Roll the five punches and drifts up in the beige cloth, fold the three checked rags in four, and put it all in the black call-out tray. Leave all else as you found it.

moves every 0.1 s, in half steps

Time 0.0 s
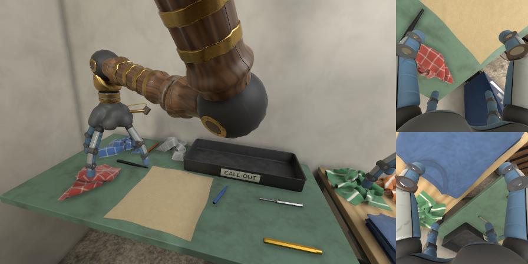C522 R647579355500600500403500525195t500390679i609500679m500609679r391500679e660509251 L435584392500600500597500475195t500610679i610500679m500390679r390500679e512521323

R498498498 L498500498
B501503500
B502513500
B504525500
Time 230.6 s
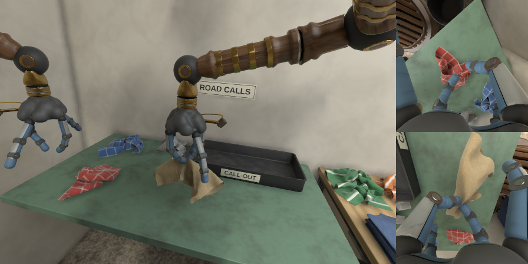C522 R493584390500600500415500447000t500486675i615500677m500504671r385500677e587482359 L376585401500600500400500508029t500525679i646500657m500476679r354500657e302456356

R528488506502524500500e515498487
R528490506502522500500e517500485
R530488508500522500500e517500485
R530488508500522500500e517500485
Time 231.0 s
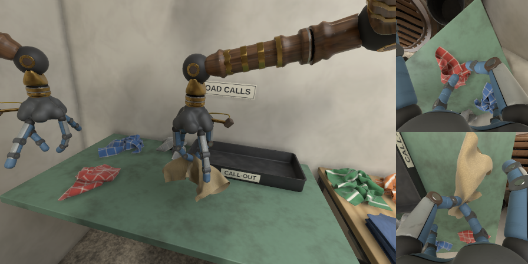C522 R499583392499600500407500462000t500486675i615500677m500504671r385500677e591482355 L376585400500600500400500508029t500525679i646500657m500476679r354500657e302456356

R532488508500522500500e517496485
R532490506500522500500e515498485
R532490506500522500500e515500485
R530490506500522500500e513500487
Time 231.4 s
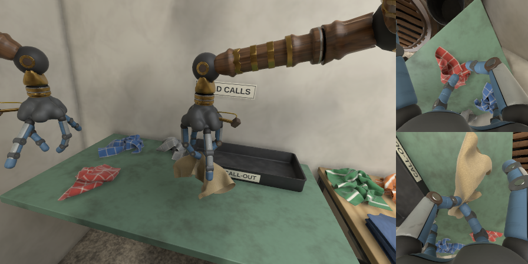C522 R505582394499600500402499479000t500486675i615500677m500504671r385500677e596482351 L376585400500600500400500508029t500525679i646500657m500476679r354500657e302456356

R530490508500520498500e513496489
R530490508500520500500e511502487
R530490508500522500500e513502485
R530490508500522500500e513498487
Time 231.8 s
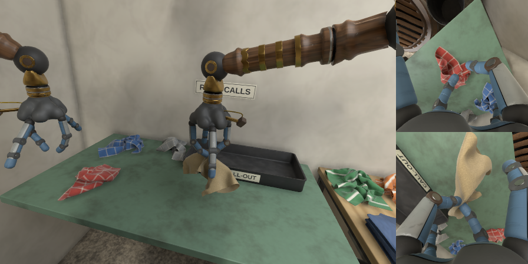C522 R512581396500600500400500495000t500486675i615500677m500504671r385500677e599483347 L376585401500600500400500508029t500525679i646500657m500476679r354500657e302456356

R530490510500522500500e513498487
R530492510500522500500e513498487
R530492510500522500500
R530492510502522500500
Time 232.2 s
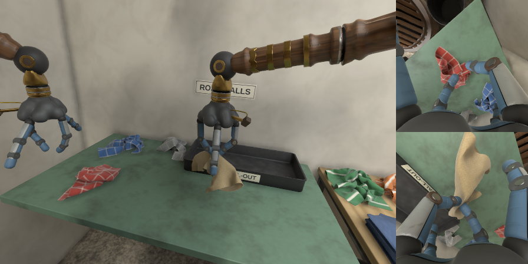C522 R518580399499600500401499512000t500486675i615500677m500504671r385500677e602482344 L376585401500600500400500508029t500525679i646500657m500476679r354500657e302456356

R528492510502522500500
R528494510500522498500
R528494510500522498500
R527494512500524500500
